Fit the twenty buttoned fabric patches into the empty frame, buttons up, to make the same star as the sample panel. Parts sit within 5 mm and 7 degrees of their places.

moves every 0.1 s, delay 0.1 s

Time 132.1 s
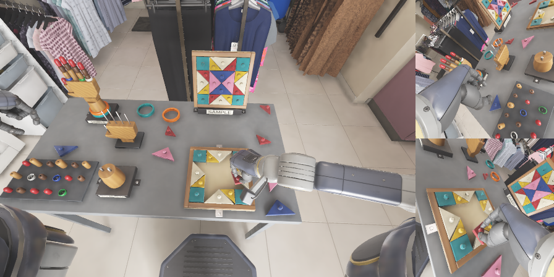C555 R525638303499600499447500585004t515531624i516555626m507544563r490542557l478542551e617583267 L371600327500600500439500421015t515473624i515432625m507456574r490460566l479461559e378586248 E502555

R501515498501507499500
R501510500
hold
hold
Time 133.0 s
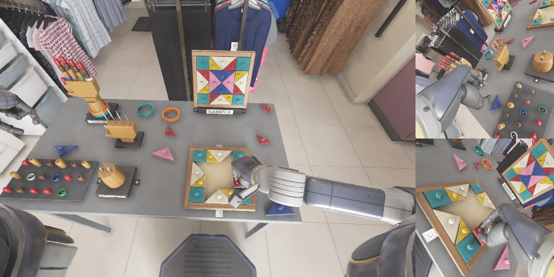C555 R525642304500600500461500592004t515531624i516555626m507544563r490542557l478542551e614592266 L371600327500600500439500421015t515473624i515432625m507456574r490460566l479461559e378586248 E502555

R500504499
R501506499
R502506499
R503505498
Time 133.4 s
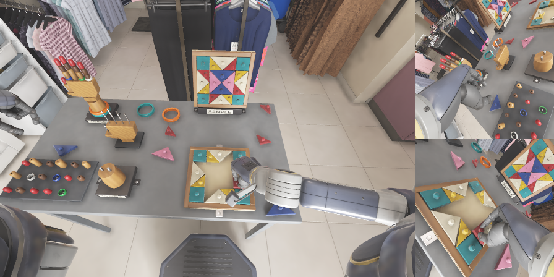C555 R525645304500600500462500592004t515531624i516555626m507544563r490542557l478542551e613593265 L371600327500600500439500421015t515473624i515432625m507456574r490460566l479461559e378586248 E502555

R504504498
R504502498t502508498i501491497r500501499
Rt501503499i501497499
R502500499t500499500i500501500r500499500
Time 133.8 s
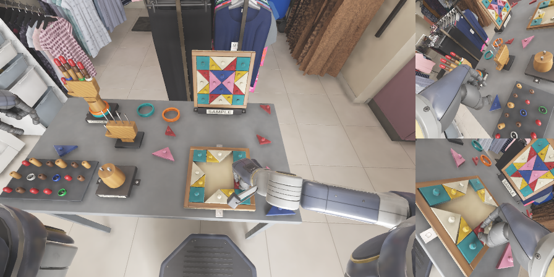C555 R526646303500600500462500592004t515531624i516555626m507544563r490543556l478542551e614592263 L371600327500600500439500421015t515473624i515432625m507456574r490460566l479461559e378586248 E502555

Rt500498500i500502500r500499500
Rt500497500i499503500
Rt500496500i499504500
Rt500496500i499510500m500501503r500498503l500499501
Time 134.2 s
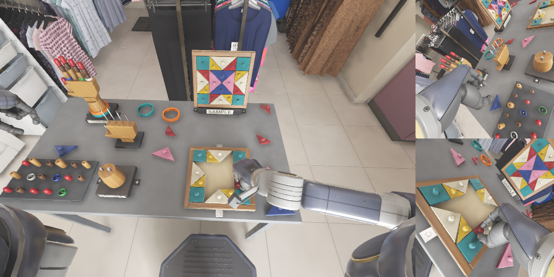C555 R527646303500600500462500592008t515528624i516558626m507544563r490542556l478542551e615592263 L371600327500600500439500421015t515473624i515432625m507456574r490460566l479461559e378586248 E502555

Rt500499500i499508500m500499504r500499506l501498505
R500500499t500502500m500499508l500499504
Ri500501500r500500503l500499503
Rr500500502l500500502e498514487
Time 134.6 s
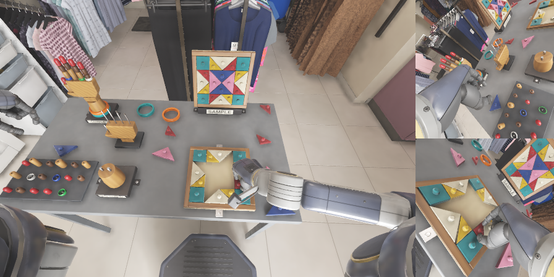C555 R526646303500600500462500592013t515527624i515566626m507543569r490541562l478540555e614592263 L371600327500600500439500421015t515473624i515432625m507456574r490460566l479461559e378586248 E502555

Rm499500502r500500502e494527473
Rm499500502l501500502e490532468
Rm500500502r500500502e486530469
Rm500500502r500500502l500500502e484529469
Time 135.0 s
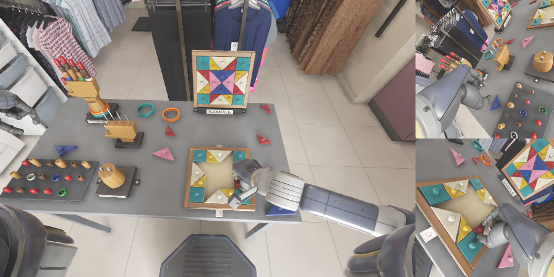C555 R526646303500600500462500592012t515528624i515566626m506543572r490541564l478540557e610605251 L371600327500600500439500421015t515473624i515432625m507456574r490460566l479461559e378586248 E502555

Rr500500502e481527470
Rl500500501e479525471
Re478522474
Ri499500500e485514484
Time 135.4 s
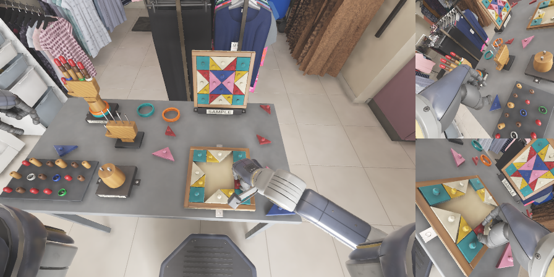C555 R526646303500600500462500592012t515528624i515566626m506543574r490540566l478540559e601616238 L371600327500600499439500421015t515473624i515432625m507456574r490460566l479461559e378586248 E502555

hold
hold
R501492499t500498500i500502499
R501485499500499501500
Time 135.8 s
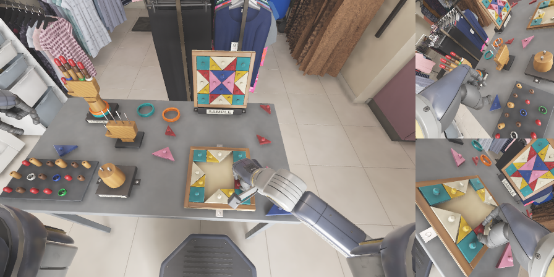C555 R527646303501600500462500592012t515528624i515566626m506543574r490541566l478540559e599617237 L371600327500600499439500421015t515473624i515432625m507456574r490460566l479461559e378586248 E502555

R501486499500490501500i500501500
R501490500500481500500
R503492503500476500500e518484513
R504493504500473500500e520481515
